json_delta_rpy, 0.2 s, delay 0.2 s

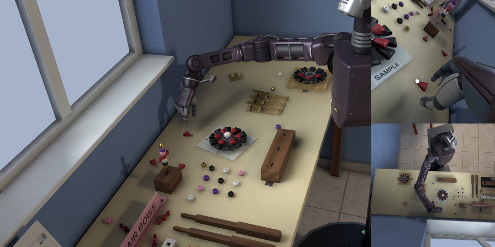R 598 -221 65, -1 -1 -100, 49 87 -1, 23, tips 13 15 105, 13 64 106, 5 36 62, -9 34 55, -18 33 49. Base. Camera 414 1237 1021, 12 -82 -55, -99 -5 -13

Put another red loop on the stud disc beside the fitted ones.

{"arm": {"position": {"x": 1.0, "y": -0.3, "z": -2.0}}}
